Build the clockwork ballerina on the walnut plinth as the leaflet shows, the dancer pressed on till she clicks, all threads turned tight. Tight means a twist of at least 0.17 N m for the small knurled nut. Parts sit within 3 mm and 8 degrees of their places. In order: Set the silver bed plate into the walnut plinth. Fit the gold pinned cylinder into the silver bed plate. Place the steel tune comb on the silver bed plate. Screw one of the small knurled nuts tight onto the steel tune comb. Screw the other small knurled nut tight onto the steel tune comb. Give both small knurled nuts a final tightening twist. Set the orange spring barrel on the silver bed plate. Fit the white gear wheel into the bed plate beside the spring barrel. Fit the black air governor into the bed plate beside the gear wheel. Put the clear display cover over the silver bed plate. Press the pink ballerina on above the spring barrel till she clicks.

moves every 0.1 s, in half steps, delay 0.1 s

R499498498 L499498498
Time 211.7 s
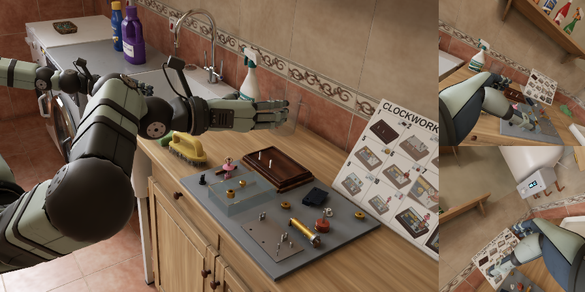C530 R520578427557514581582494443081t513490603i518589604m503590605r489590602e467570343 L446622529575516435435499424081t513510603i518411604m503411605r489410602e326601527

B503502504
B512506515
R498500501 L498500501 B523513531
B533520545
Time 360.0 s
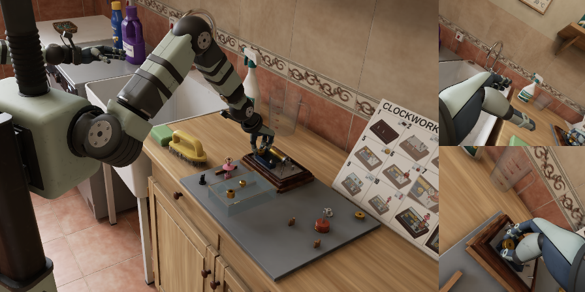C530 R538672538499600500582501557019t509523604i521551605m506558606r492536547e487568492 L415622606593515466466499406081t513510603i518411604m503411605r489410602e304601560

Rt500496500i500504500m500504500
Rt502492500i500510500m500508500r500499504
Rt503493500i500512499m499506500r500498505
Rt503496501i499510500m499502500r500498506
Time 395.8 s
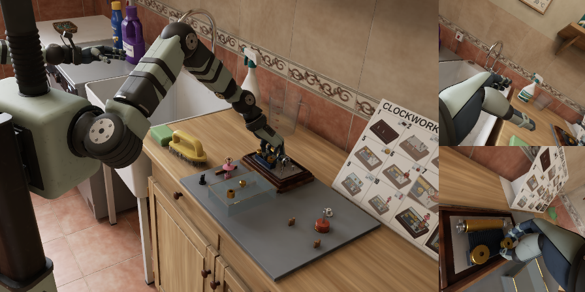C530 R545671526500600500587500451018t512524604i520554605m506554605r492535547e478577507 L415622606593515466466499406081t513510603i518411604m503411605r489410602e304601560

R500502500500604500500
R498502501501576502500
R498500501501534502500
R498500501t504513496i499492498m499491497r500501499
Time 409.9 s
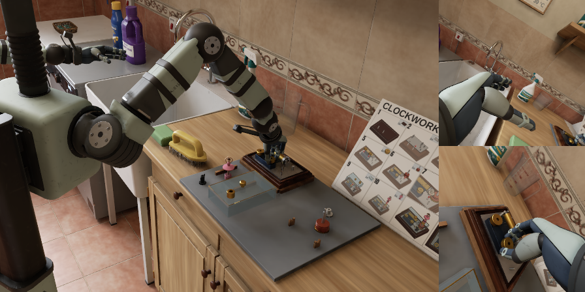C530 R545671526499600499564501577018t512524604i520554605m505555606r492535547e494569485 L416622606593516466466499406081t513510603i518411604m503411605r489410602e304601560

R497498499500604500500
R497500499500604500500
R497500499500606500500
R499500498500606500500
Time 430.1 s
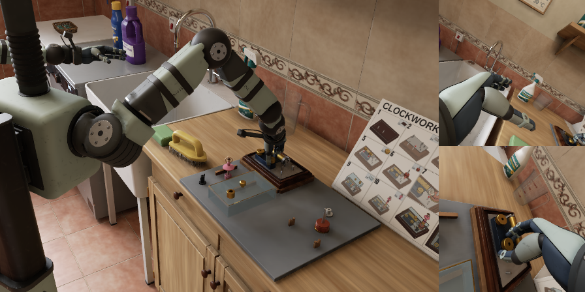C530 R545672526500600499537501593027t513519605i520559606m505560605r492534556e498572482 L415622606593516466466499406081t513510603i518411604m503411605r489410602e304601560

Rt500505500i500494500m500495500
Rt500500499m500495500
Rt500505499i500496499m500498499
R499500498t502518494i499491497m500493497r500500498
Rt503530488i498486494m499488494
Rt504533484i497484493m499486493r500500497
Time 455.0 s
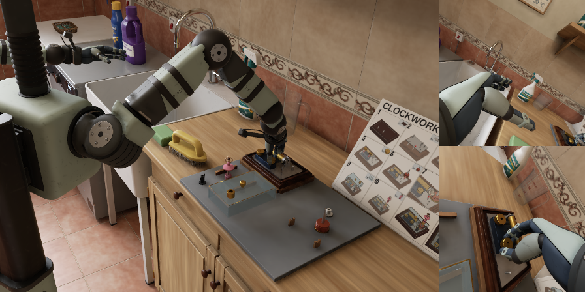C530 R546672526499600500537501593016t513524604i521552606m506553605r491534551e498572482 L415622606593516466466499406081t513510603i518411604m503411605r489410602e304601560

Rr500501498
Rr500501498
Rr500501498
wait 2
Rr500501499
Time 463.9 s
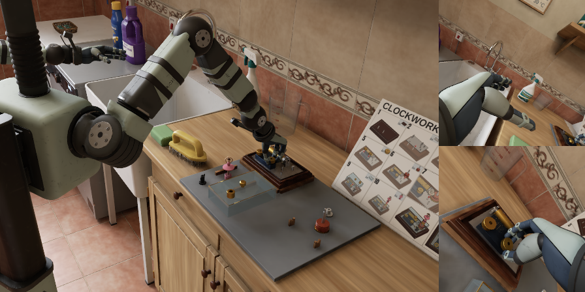C530 R545672526499600500582501557019t505523603i521555605m504555604r491536547e487568491 L415622606593516466466499406081t513510603i518411604m503411605r489410602e304601560

Rt507492501i499507500m501506501r500497505
Rt505496500i499503500r500498506
R501498497500486500500t503500500i499499500m501500500r500499504
R501500497500454500500i499498500r500500504
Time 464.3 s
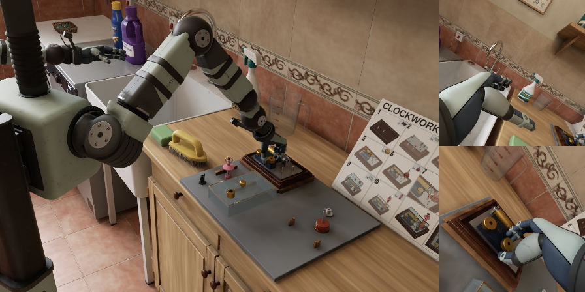C530 R545672526499600500582501558033t511516604i520562605m505561605r491534552e487568491 L415622606593515466466499406081t513510603i518411604m503411605r489410602e304601560

R500500496501430502500
R502500495503422501500
R503498497502436499500
R501498497502466499500
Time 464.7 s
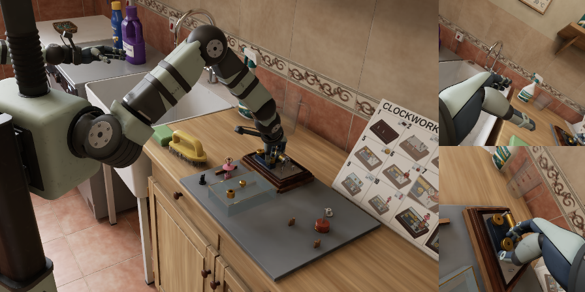C530 R546672526499600500546501589031t512517604i520561605m505561605r491534555e495570483 L415622606593516466466499406081t513510603i518411604m503411605r489410602e304601560

R497498499500490500500
hold
R497498499500500500500
hold
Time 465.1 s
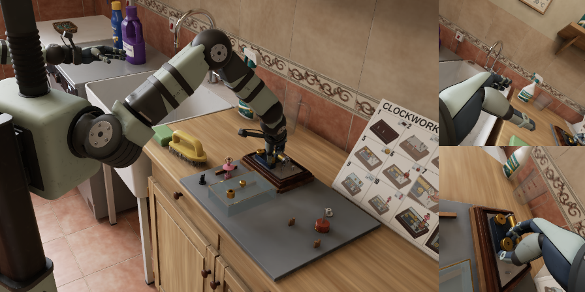C530 R545672526499600500537501593031t512517604i520561605m505561605r491534555e498572482 L415622606593515466466499406081t513510603i518411604m503411605r489410602e304601560

hold
R497500499t501503500i500498500m500497500
R496500500t501504500i500496500m500495500
Ri500496500
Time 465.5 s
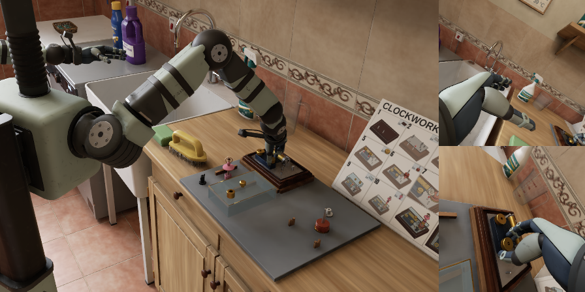C530 R545672526499600500537501593028t512519604i520560605m505559605r491534555e498572482 L416622606593516466466499406081t513510603i518411604m503411605r489410602e304601560

Rt500504500i500496500m500495500
R499498498t500503500i500496500m500495500
Rt500504500i500496500m501500500
Rt500499500i500496500m500501499
Rt500501500i500499500m500498499
Rt501512496i499495498m499491497r500500499
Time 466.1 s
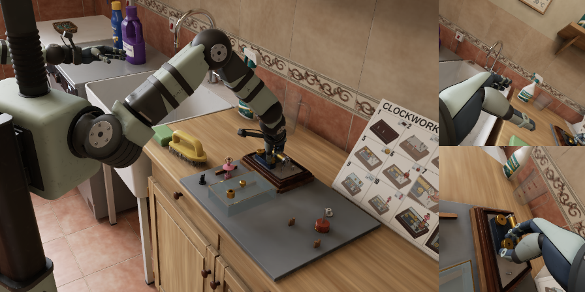C530 R545672526499600500537501593021t513521605i520554606m505556605r491534555e498572482 L415622606593516466466499406081t513510603i518411604m503411605r489410602e304601560

Rt502523493i499490497m499487496r500500497
Rt502524491i499489496m499488495
hold
Rt502523491i498489496m500488495r500500498
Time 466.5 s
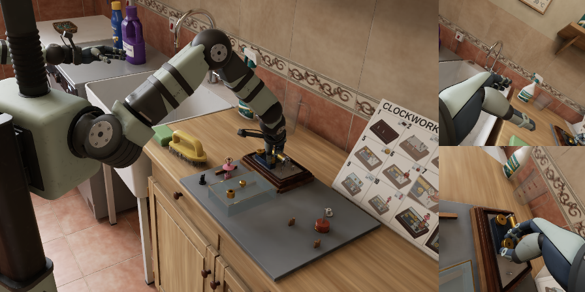C530 R545672526499600500537501593016t513524604i521552605m504554605r491534553e498572482 L415622606593516466466499406081t513510603i518411604m503411605r489410602e304601560

Rm500487495r500500498
Rr500500498
hold
Rt503523491r500501498
hold
R499498498500502500500
R499498498500516500500r500501498
R499498498500532500500
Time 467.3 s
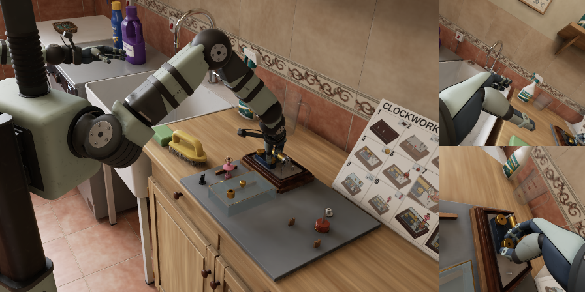C530 R545672526499600500539501592016t513524604i520552605m504554605r491535549e498572482 L415622606593516466466499406081t513510603i518411604m503411605r489410602e304601560

R499498498500540500500t503527489i498487495m500486494e475488528
R499498498500540500500t505529487i497486494m500484492r500501499
R499498498500540500500t507531486i497486494m500483491
R501498497500540500500
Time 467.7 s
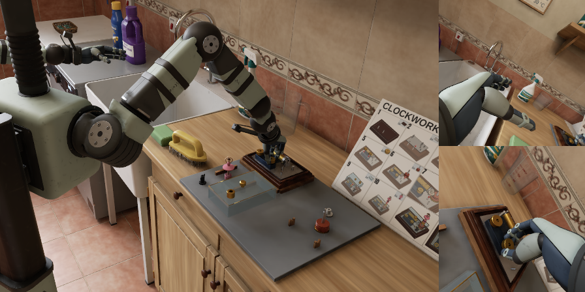C530 R545672526499600500563501578016t508524604i520551604m504554606r491536547e493569486 L415622606593515466466499406081t513510603i518411604m503411605r489410602e304601560

R502498495500540500500t511531486m500482491
R502498495497538499500i498488496
R504498494497526499500
hold
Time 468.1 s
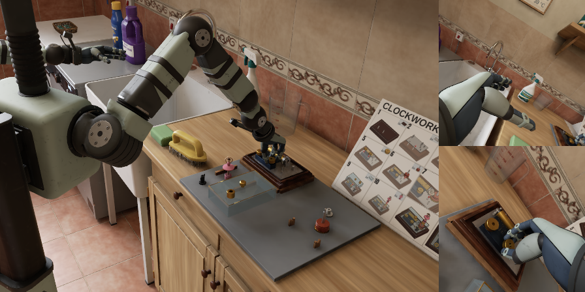C530 R545672526499600499581501558014t509525604i521549604m502555605r491537547e487568491 L415622606593515466466499406081t513510603i518411604m503411605r489410602e304601560

hold
Rt509530486i496488494m503481490
hold
hold
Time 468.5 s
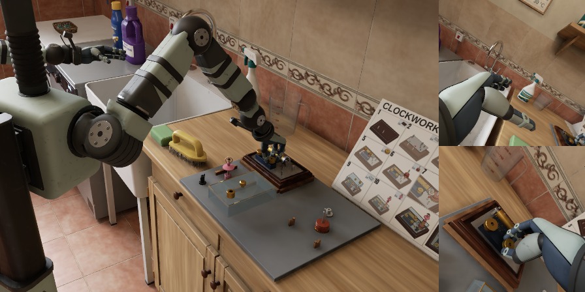C530 R545672526500600500582501557015t510525604i521550605m507556606r491537547e486568492 L415622606593515466466499406081t513510603i518411604m503411605r489410602e304601560

hold
Rt511531485i497488495m494481491
Rt509524491i498491496m495484493
Rt503508498i499497499m498495498
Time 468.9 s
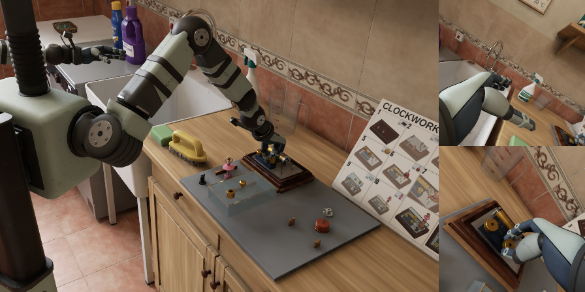C530 R545672527499600500582501557015t509525604i520549604m508556605r491537547e486568492 L415622606593515466466499406081t513510603i518411604m503411605r489410602e304601560

Rt499500500i500501500m502500500
Rt499499500
R501500493i500501500m501500500
Rt500499500m501500500
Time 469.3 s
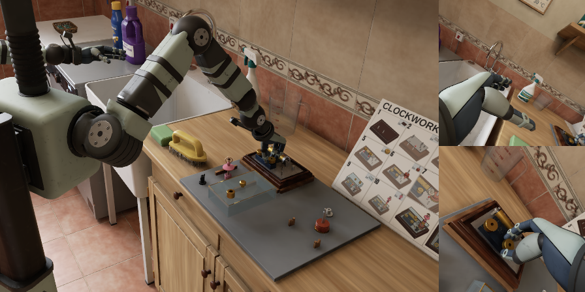C530 R545671526500600500582501557019t509523604i521552605m510557606r491537547e486568492 L415622606593515466466499406081t513510603i518411604m503411605r489410602e304601560

Rt500498499i499502499m501502499
Rt501493500i500506500m500506499r500499502
Rt502495500i499508500m498506499r500498505
Rt503497501i499508501m496503500r500498505
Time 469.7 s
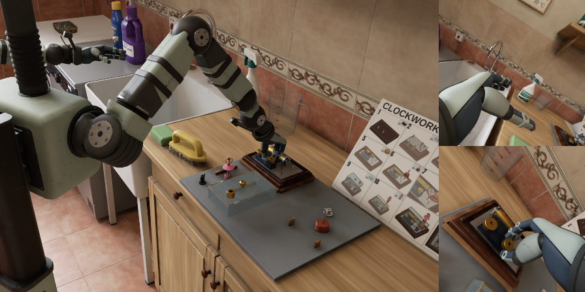C530 R545672526500600499583501556027t510519604i521556604m510561605r491536548e486568492 L415622606593515466466499406081t513510603i518411604m503411605r489410602e304601560

Ri499504500m497499500r500498506
Ri499500500m497498500
Ri500499500m498498500
Rr500500501
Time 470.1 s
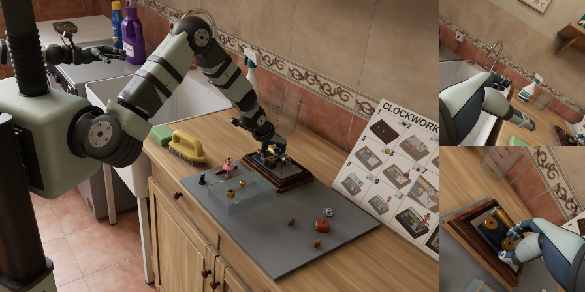C530 R545672526499600499582501557031t512517605i520561605m506561605r491533554e487568492 L415622606593515466466499406081t513510603i518411604m503411605r489410602e304601560

Rr500500501
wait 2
R501498497502490499500
R501498497502478499500
R501498497500472500500
R501498497501474502500
